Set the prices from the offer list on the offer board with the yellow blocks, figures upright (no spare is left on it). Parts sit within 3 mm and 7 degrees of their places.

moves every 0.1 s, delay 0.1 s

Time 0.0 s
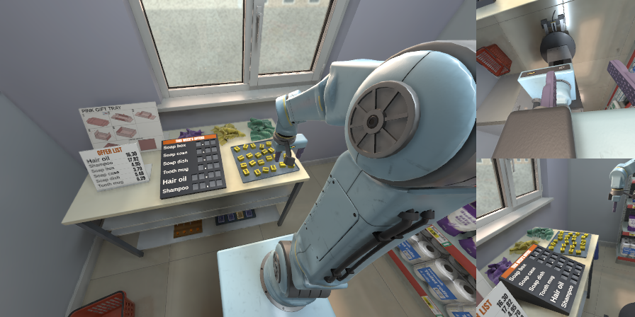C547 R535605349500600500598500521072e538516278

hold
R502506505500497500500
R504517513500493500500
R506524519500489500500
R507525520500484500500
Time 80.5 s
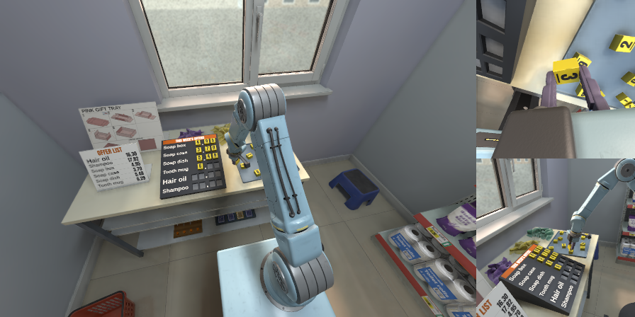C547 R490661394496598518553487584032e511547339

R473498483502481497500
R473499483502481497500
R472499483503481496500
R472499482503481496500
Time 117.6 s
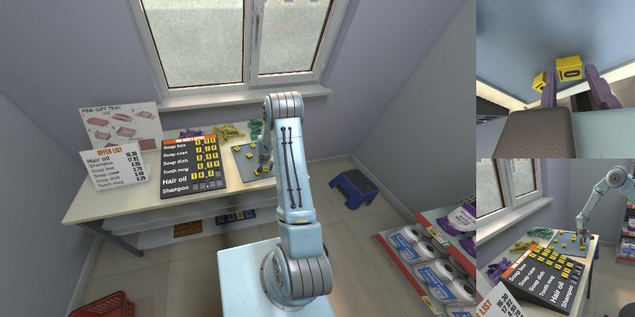C547 R532676397499600499599501487041e530557353

R500502500
hold
hold
hold
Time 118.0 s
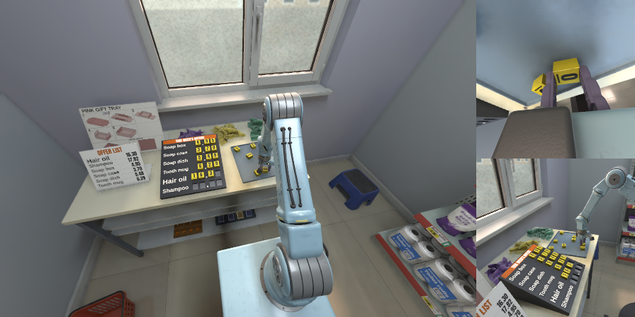C547 R532677397499600500599501487032e530558353

hold
R500487500501496500500
R499475500501492500500
R492474498502486500500
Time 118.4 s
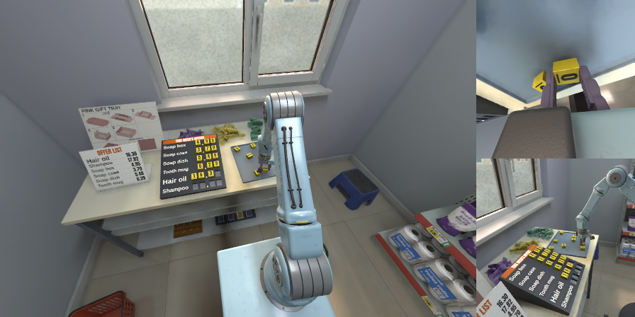C547 R532671397499600501600501493032e531554350

R484484495502482500500
R479490494503481500500
R477493493503481500500
R476495493503481500500
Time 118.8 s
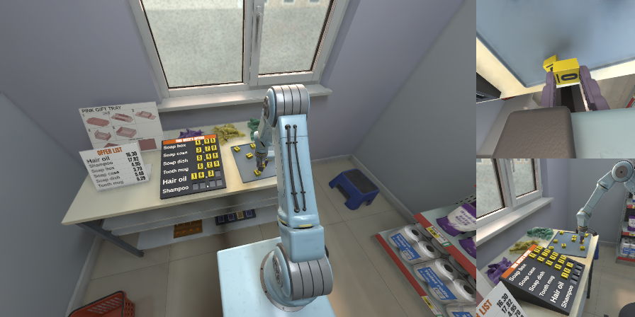C547 R525666395498600504599501517032e530550346

R476496493502481500500
R477496493503481499500
R477496493503481499500
R476497493503480499500
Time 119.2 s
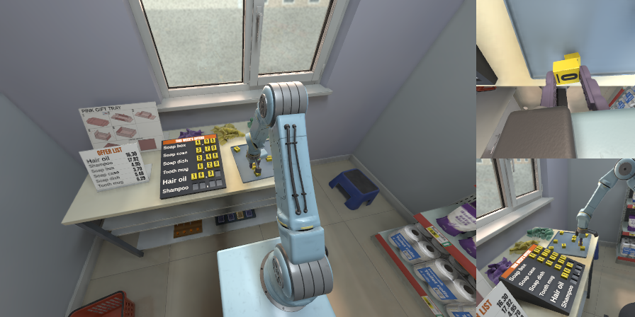C547 R514664391497600508588498548032e526546342

R476498493503481499500
R476497493503481499500
R476496493503481498500
R476497493503481498500
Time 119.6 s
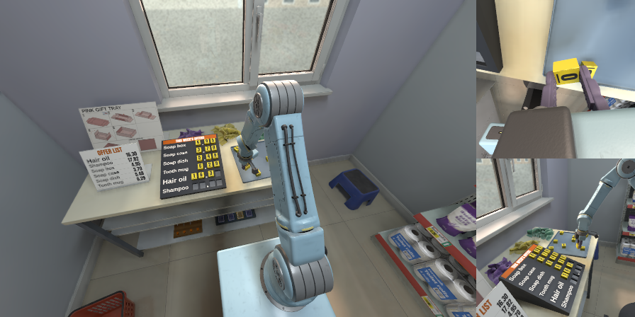C547 R503663388497599512570494571032e521545340

R476498492503481498500
R477498493504481498500
R476497493504481498500
R475497492503481497500
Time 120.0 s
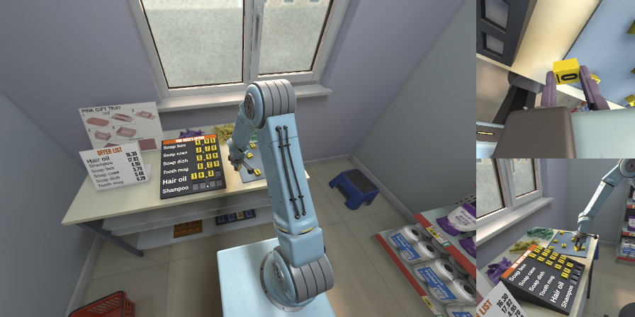C547 R493662385496599516546488588032e516544337

R476498493503481497500
R476499493503481497500
R476499493503481497500
R476499493504481497500
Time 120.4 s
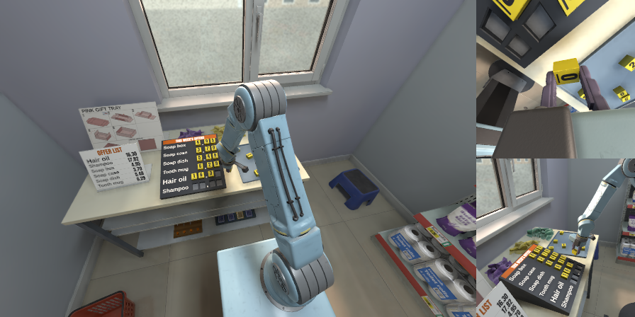C547 R483661382495598519519482597032e509543334

R476500494504481497500
R477503494504481496500
R479507496503482496500
R487511500503486497500
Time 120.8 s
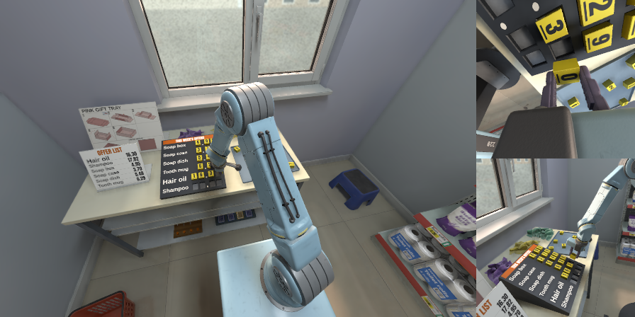C547 R473663379494597523490476597032e502545332

R495513503502489498500
R499509502501494499500
R500503501
hold
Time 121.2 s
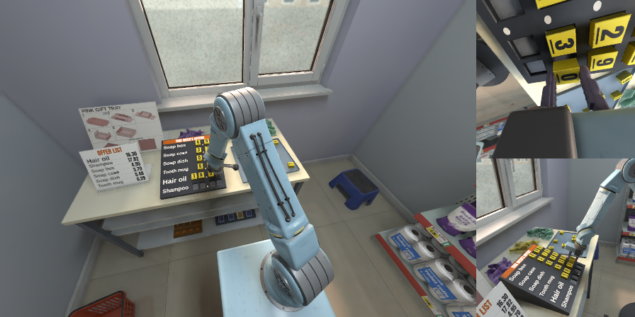C547 R472666380494597525480475595032e500547333

hold
R500505502
R500511503500501499500
R500512503
R500509502500500500510
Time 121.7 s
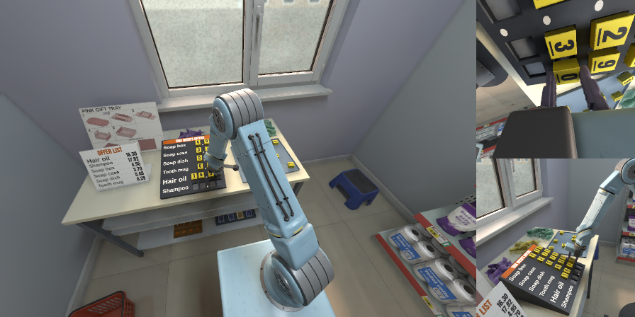C547 R472669381495597524481475595032e497550335

R501505501500500500506
hold
hold
R500500500
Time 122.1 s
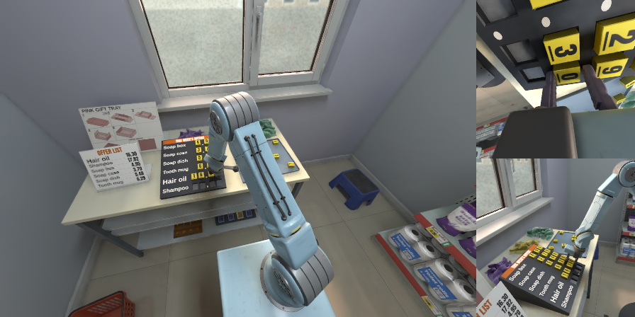C547 R472671381495597524481475595038e497551335

hold
hold
R501489497
R503479496500500500503
R514478509499499500500
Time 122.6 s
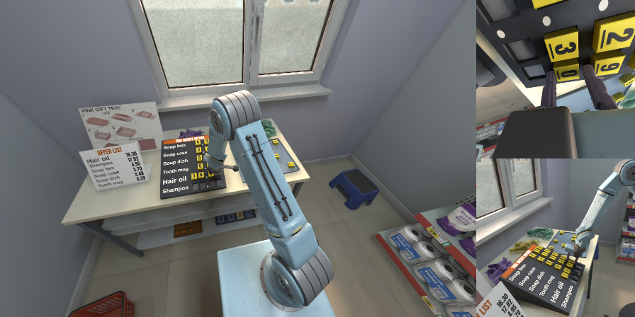C547 R472666380495597525481475595040e499547333

R525486525497498499500
R532494535495497499500e540506524
R531498537495497499500e537511525
R531500538496497498500e535515525
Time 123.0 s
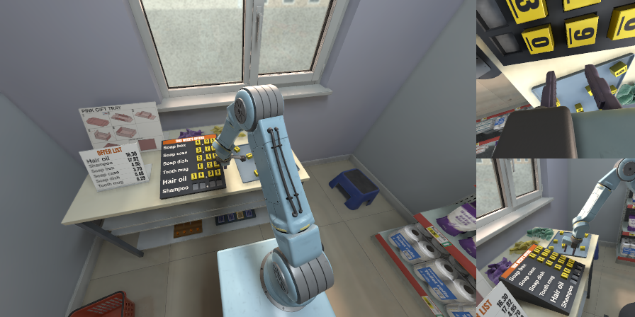C547 R484662393495598519477481595041e515549342

R532501538496497498500e534517524
R532502538496497499500e531519522
R531502538496497499500
R531502538496497499500
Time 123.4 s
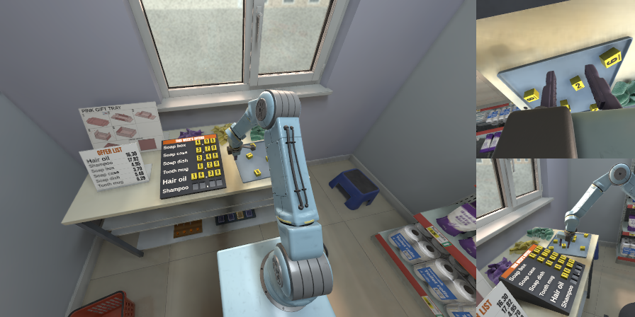C547 R497663410497599513472487595041e528557352

R531502538496497499500
R532502538496497499500
R531502537496497499500
R530503537496497499500
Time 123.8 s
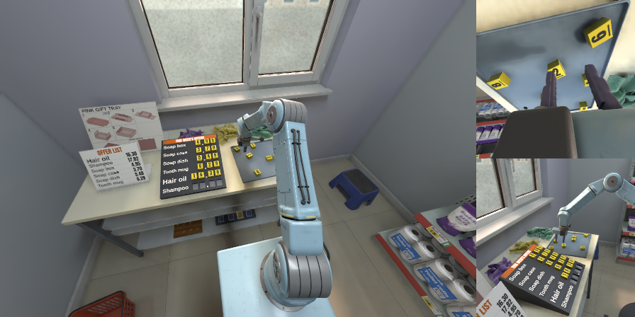C547 R511664426498600506467494594041e537568360

R530504538496497499500
R529508536497497499500
R526512532497497499500
R516515520498498499500
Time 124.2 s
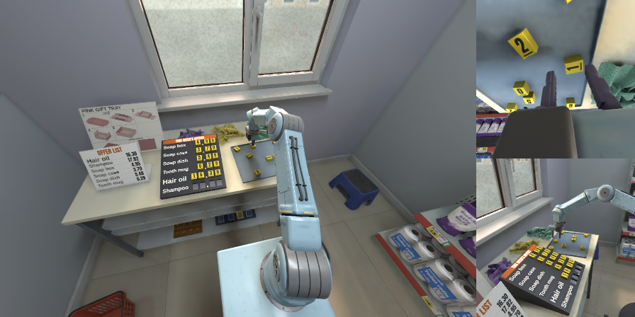C547 R523667442499600500463499593041e540586368

R505515507
R500509501
hold
hold
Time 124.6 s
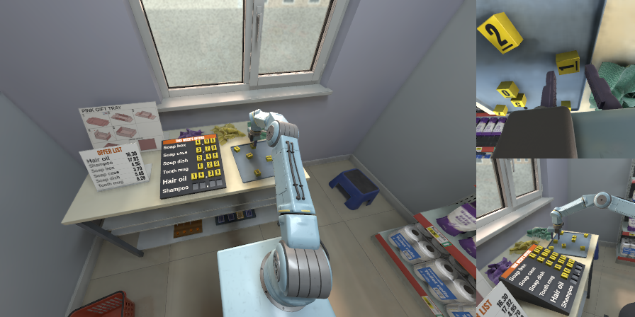C547 R524671444499600500462500593041e540592369

hold
hold
R499506500
R499512499
R499513499
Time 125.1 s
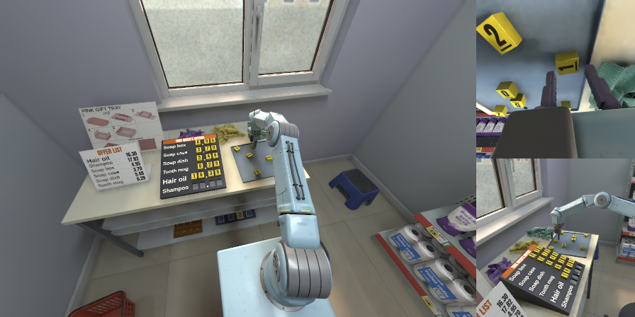C547 R524673444499600500462500593041e540593369

R500509500499499500460
R500505500
R500502500500500500500
R500501500
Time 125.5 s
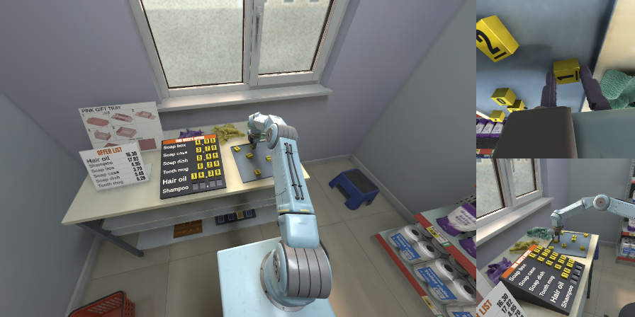C547 R524676443499600499462501592033e540595370

hold
hold
R500488500500504500500
R499475499501509500500
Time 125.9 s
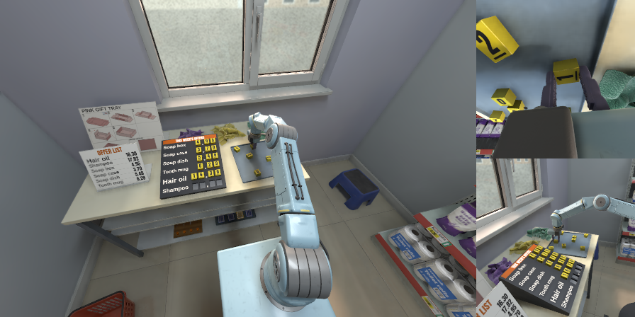C547 R524676443499600499463500593032e540594370

R495471496502514501500
R491478492501518501500
R487486488501519500500
R484490485501519500500
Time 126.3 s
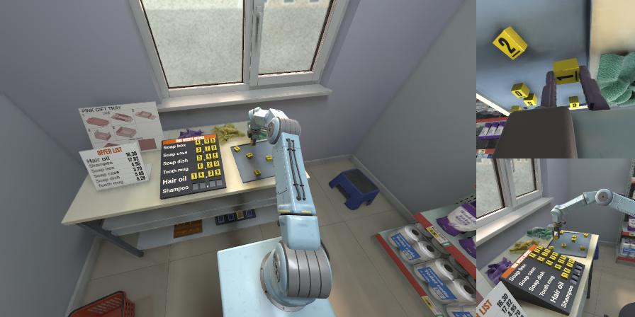C547 R521665441498600501484499599032e538583366

R483492483501520501500
R483494483501520501500
R482495483501519501500
R482496483501519501500
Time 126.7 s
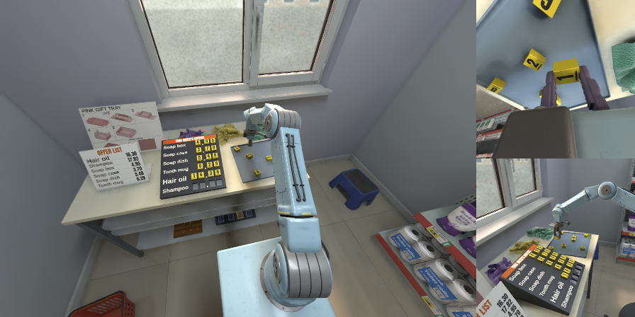C547 R514662434498600503514497599032e534573362

R482497483501520501500
R482497483501520502500
R482497483501519502500
R483498483501519501500
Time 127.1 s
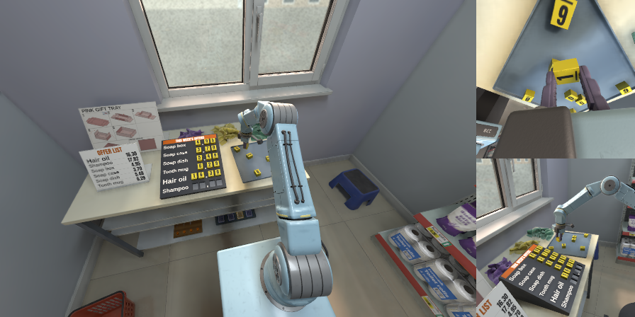C547 R507661427497600505539496592032e530567359

R482498483501519501500
R481498483501520502500
R482498483501520502500
R482498483501519502500
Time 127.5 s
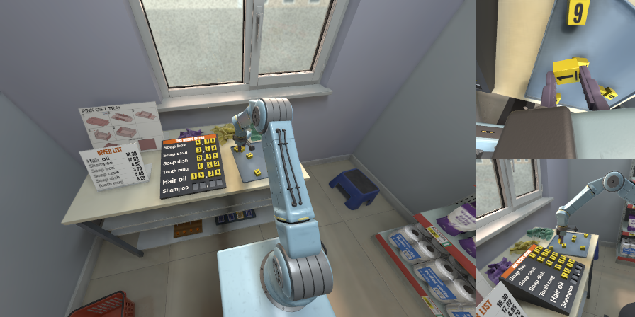C547 R499660419497600507567496574032e521560353

R482498483501519502500
R482498483501519502500
R482498483501519502500
R482498483501519502500
